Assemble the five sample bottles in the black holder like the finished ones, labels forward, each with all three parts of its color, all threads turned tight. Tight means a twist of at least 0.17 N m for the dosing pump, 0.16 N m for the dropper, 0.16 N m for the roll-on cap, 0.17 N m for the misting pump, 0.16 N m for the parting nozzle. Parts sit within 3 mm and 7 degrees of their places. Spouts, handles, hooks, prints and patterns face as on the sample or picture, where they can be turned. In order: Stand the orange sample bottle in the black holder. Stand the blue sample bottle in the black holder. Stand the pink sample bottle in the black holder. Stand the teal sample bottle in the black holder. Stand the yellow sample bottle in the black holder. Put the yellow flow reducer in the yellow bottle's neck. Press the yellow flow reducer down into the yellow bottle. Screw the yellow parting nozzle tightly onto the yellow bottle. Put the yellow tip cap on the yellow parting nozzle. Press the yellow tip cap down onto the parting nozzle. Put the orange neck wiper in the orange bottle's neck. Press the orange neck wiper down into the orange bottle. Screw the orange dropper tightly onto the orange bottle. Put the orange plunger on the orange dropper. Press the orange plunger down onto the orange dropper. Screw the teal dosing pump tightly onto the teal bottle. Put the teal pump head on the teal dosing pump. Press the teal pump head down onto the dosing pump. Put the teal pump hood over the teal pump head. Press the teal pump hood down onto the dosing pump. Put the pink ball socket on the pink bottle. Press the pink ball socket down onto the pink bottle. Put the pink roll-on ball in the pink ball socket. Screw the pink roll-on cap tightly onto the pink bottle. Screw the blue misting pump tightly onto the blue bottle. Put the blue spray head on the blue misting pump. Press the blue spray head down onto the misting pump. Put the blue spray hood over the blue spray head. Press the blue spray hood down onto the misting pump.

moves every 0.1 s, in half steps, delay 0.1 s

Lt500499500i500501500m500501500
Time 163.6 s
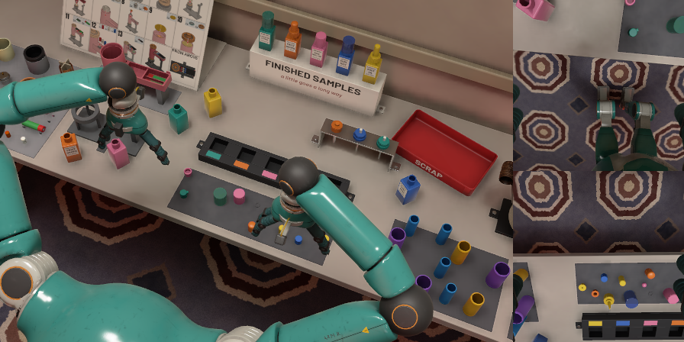C558 R525820414501600501406500534126t500425646i512574647m488574647e572788363 L438819468499600500594501466126t500575645i512426647m488426647e368782456

L497500503500502500500t500491500i500509500m500509500
L490502507500504500500t500488500i500512500m500512500
L474510522500510500500t500489500i500511500m500511500
L450516541500520500500t500492500i500511500m500511500
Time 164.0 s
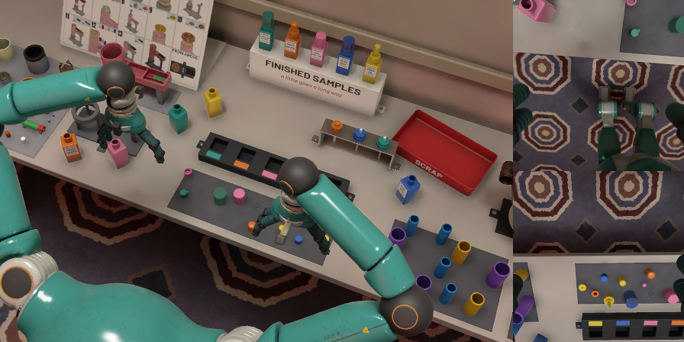C558 R525820414501600501406500534126t500425646i512574647m488574647e572788363 L435820470499600500593501463109t500564646i512438647m488438647e365783456

L427528560500534500500t500493500i500511500m500511500
L411540570500544500500t500494500i500511500m500511500
L404552578500552500500t500494500i500511500m500511500e436542486
L403560579501556499500t500493500i500511500m500511500e442538483
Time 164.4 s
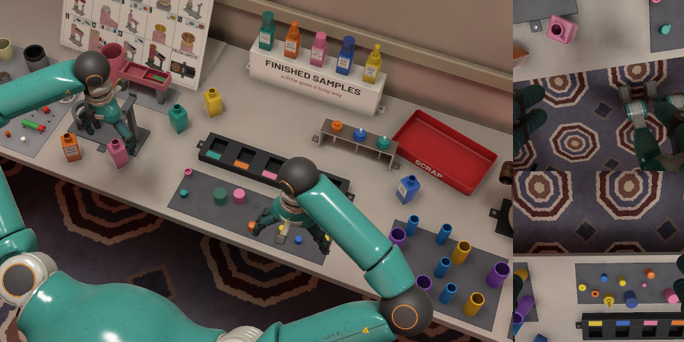C558 R525820414501600501406500534126t500425646i512574647m488574647e572788363 L417828485500600500577500436089t500556646i512450647m488450647e353792455

L406564579501558499500t500493500i500511500m500511500e450540486
L404568578501556501500t500492500i500511500m500511500e457534484
L411568573501548501500t500492500i500512500m500512500
L422562564501538501500t500491500i500505500m500505500
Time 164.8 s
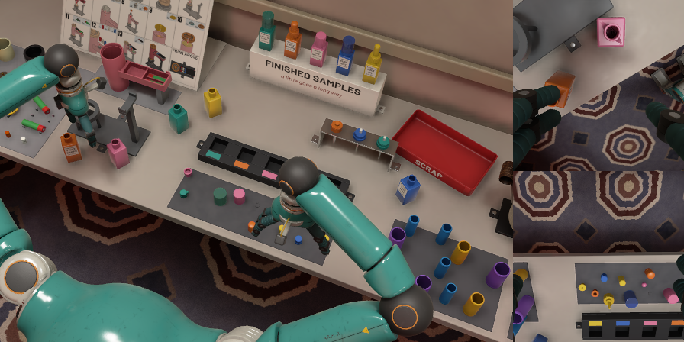C558 R525820414501600501406500534126t500425646i512574647m488574647e572788363 L397843501500600500547500412067t500547646i512463647m488463647e344799452

L443550545501526501500t500491500i500505500m500505500
L469530523501514499500t500491500i500503500m500503500
L488514510t500498499i500504499m500504499
Lt500487497i500513497m500513497
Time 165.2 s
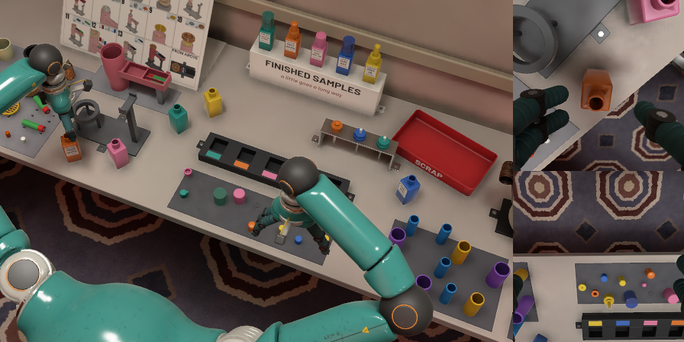C558 R525820414501600501406500534126t500425646i512574647m488574647e572788363 L389850508501600500535500406053t500538646i512468647m488468647e341802451

Lt500497500i500501500m500501500
Lt500487498i500507499m500507499
Lt500501501i500494501m500494501
hold
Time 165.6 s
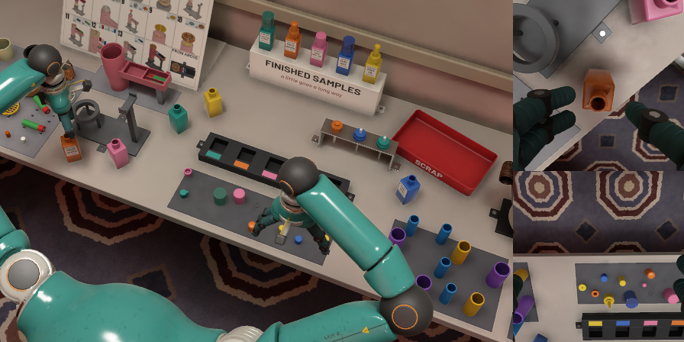C558 R525820414501600501406500534126t500425646i512574647m488574647e572788363 L389850508500600500535500406037t500528644i512474646m488474646e341802451

L500500500t500504501
L493500499500504500500
L484504496
L483518495500504500500
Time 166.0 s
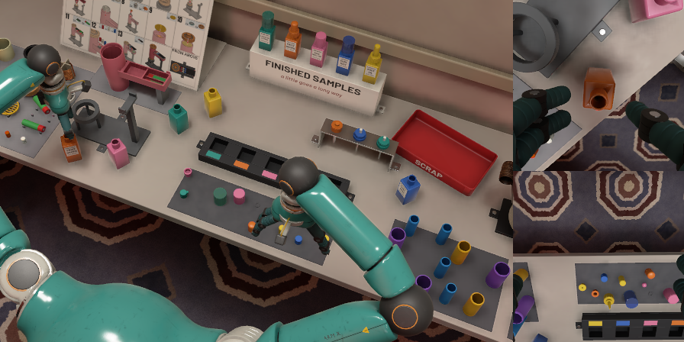C558 R525820414501600501406500534126t500425646i512574647m488574647e572788363 L387851507500600500533500406046t500532645i512469646m488469646e340803450

L487536496500504500500
L491548497
L497554500
L500550500
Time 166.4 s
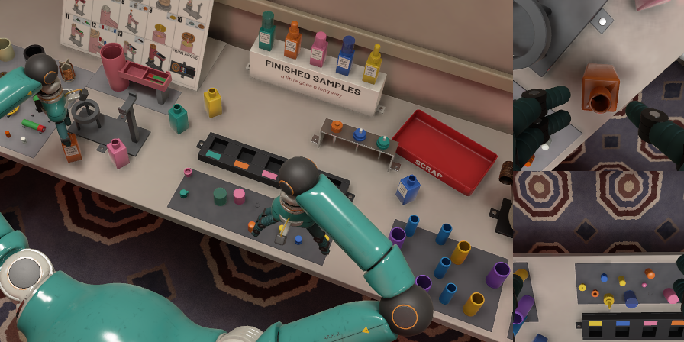C558 R525820414501600501406500534126t500425646i512574647m488574647e572788363 L385860507500600500532500405046t500532645i512468646m488468646e338805449

L500542500t500495500i500505500m500505500
L500526500
L500514500t500495500
Lt500495500i500504500m500504500
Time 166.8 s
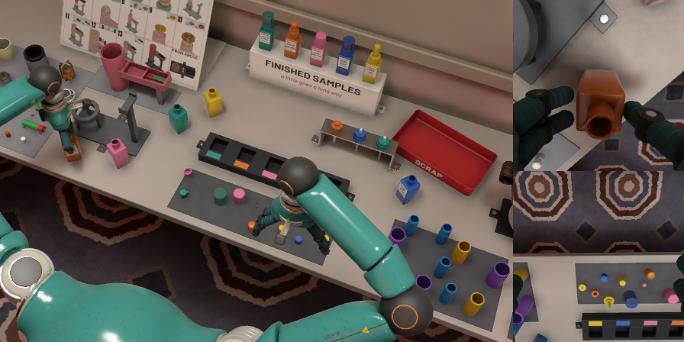C558 R525820414501600501406500534126t500425646i512574647m488574647e572788363 L385866507500600500532500405038t500528645i512473646m488473646e338806449

Lt500495500i500504500m500504500
Lt500501500i500504500m500501500
Lt500496499i500502500m500503500
L500498500t500490497i500507498m500507498
L500490500t500483494i500510497m500511497
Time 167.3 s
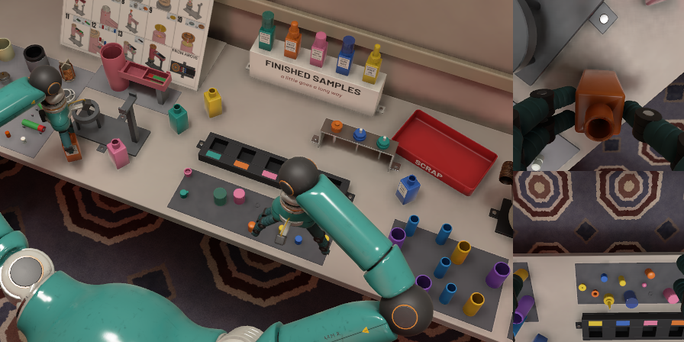C558 R525820414501600501406500534126t500425646i512574647m488574647e572788363 L385866507500600500532500405035t500527646i512475647m488474647e338807449

L500474500t500483494i500511496m500512496
L500444500i500512497m500513497
L500418500
L500406500e513472501
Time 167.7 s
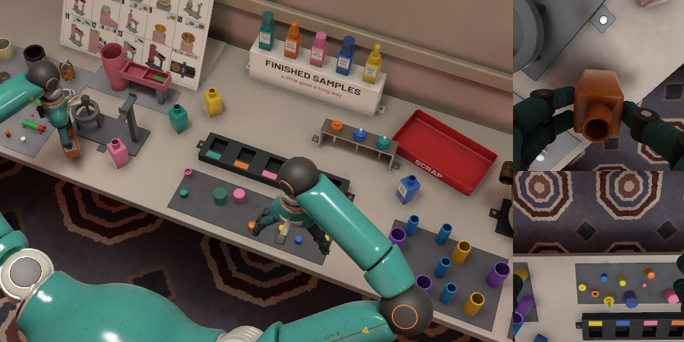C558 R525820414501600501406500534126t500425646i512574647m488574647e572788363 L385858507501600500532500405033t500525645i512475646m488475646e338805449

L501402499t500484495
L501404499
L500418500
L500446500
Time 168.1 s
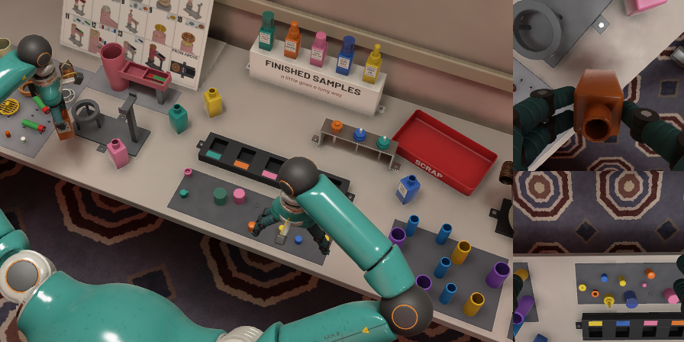C558 R525820414501600501406500534126t500425646i512574647m488574647e572788363 L385837507501600500532500405033t500524645i512475646m488475647e342799450

L500470500
hold
hold
hold
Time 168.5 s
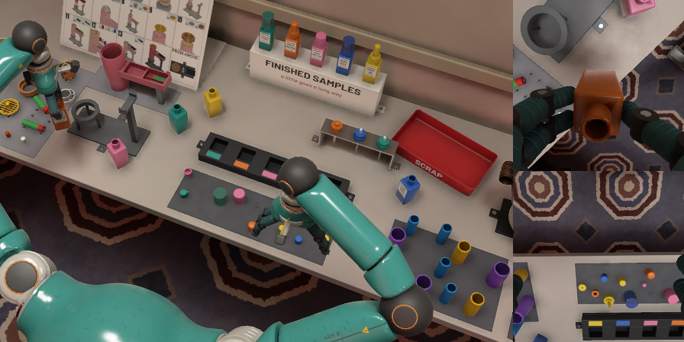C558 R525820414501600501406500534126t500425646i512574647m488574647e572788363 L385831507500600500532500405033t500524645i512475646m488475647e343798451

hold
B501499500
B508496500
B520491500
B533486500
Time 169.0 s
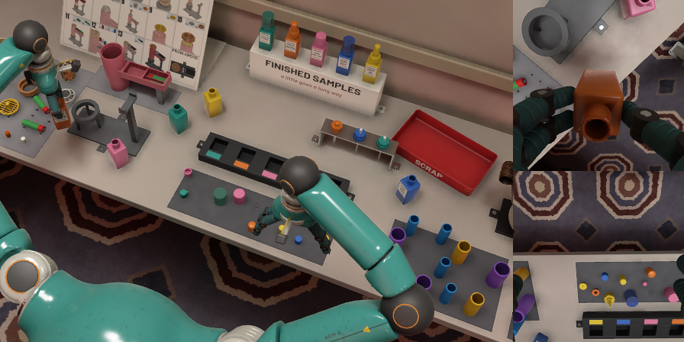C558 R529819418501600501406501534126t500425646i512574647m488574647e575788365 L389831510501600500532500405033t500524645i512475646m488475647e346798454

B544481500
L504502504499500501500 B552477500
B555475501
L501500501 B554476501
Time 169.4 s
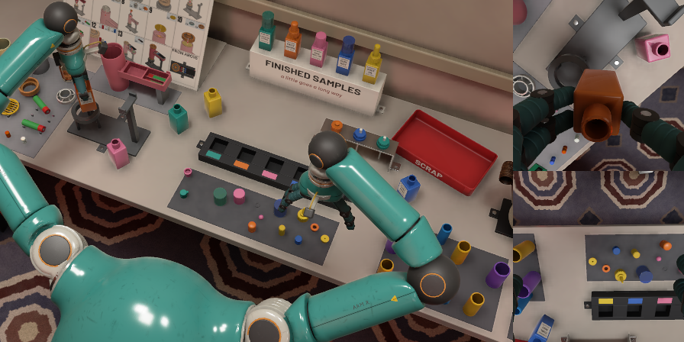C558 R547820436501600501406500534126t500425646i512574647m488574647e591788382 L407832529500600500532500405033t500524645i512475646m488475647e362798470

B549478500
B541482500
B530487500
B518492500
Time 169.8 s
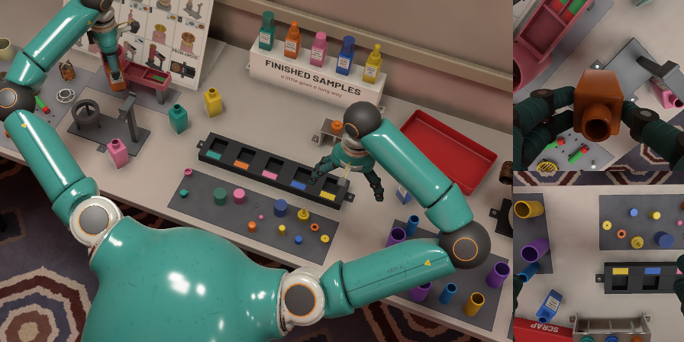C558 R559820450500600501406500534126t500425646i512574647m488574647e605788397 L419832542500600499532500405033t500524645i512475646m488475647e376798485

hold
hold
hold
Lt500485495i500513496m500513496
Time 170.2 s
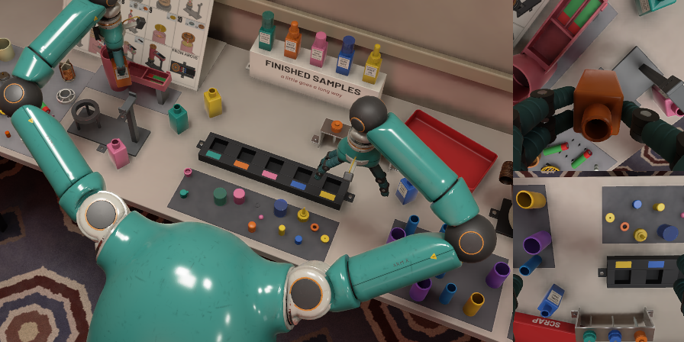C558 R559820449501600501406500534126t500425646i512574647m488574647e606788398 L419831542500600500532500405033t500524645i512475646m488475647e377798486

hold
hold
hold
L508494500
L521488501500504500500
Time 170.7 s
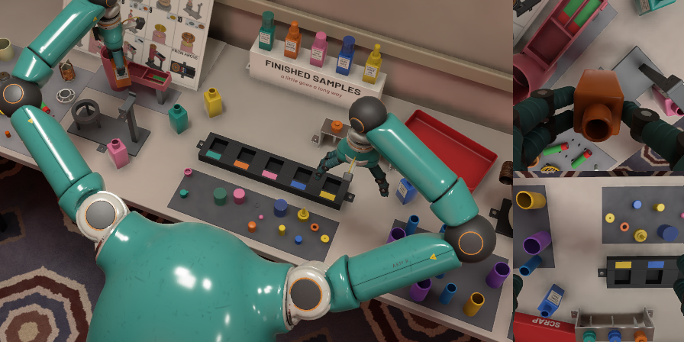C558 R559820449501600501406500534126t500425646i512574647m488574647e606788398 L419831542500600500532500405032t500525645i512475646m488475646e377798486

L551488501500510500500
L582494498500514500500
L607500494500520500500
L621502488500526500500
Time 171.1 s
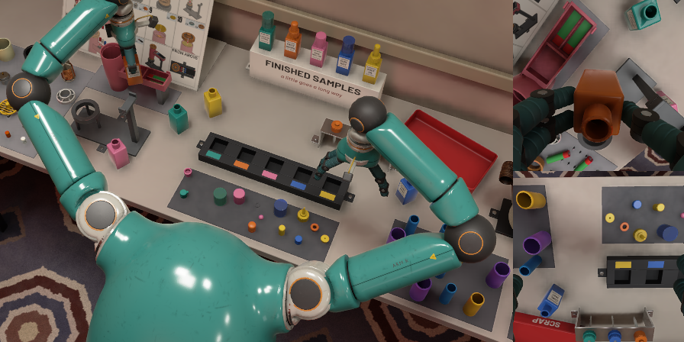C558 R559820450501600501406500534126t500425646i512574647m488574647e606788398 L433830542500600500524500403032t500525645i512475646m488475646e387796492

L627506480499530499500e570486531
L622514473500530497500e569486526
L618524463501530499500
L613536453501530499500
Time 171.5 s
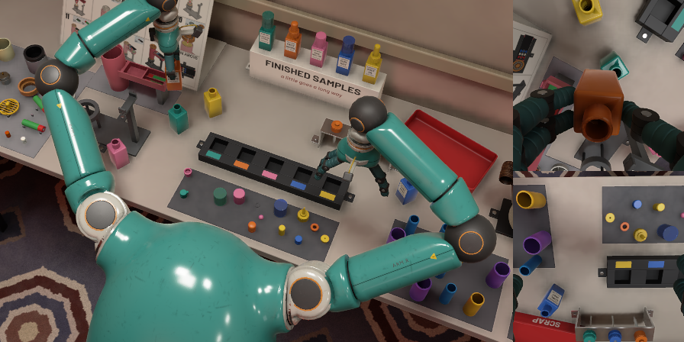C558 R559820450501600501406500534126t500425646i512574647m488574647e606788398 L463833536500600500500500400032t500525645i512475646m488475646e401794498

L609546441499532499500
L603554429499532499500
L598560420500530497500e554510516
L594564415500528497500e555506511
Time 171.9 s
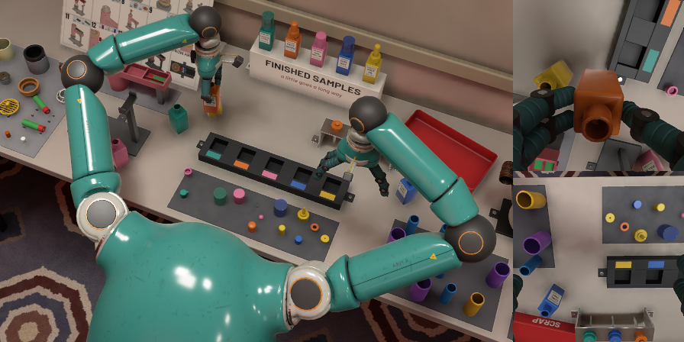C558 R559820450501600501406500534126t500425646i512574647m488574647e606788398 L485844521501600499476500403032t500525645i512475646m488475646e414797502

L583562419499522499500e558512511
L567556429499516499500
L543540452500510500500
L521522475500506500500
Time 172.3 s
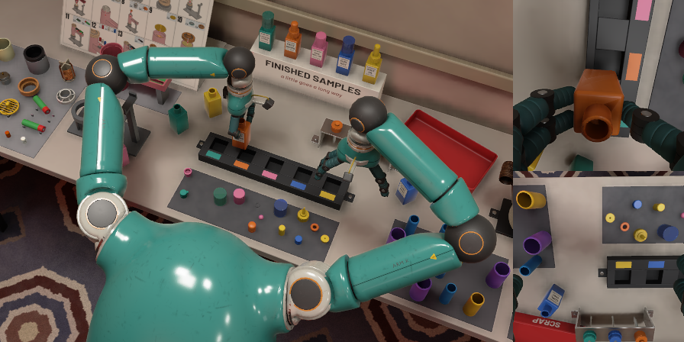C558 R559820450501600501406500534126t500425646i512574647m488574647e606788398 L499855507501600499464499407032t500525645i512475646m488475646e425799504

L507508490
L501502499499500499500
L500500500
hold
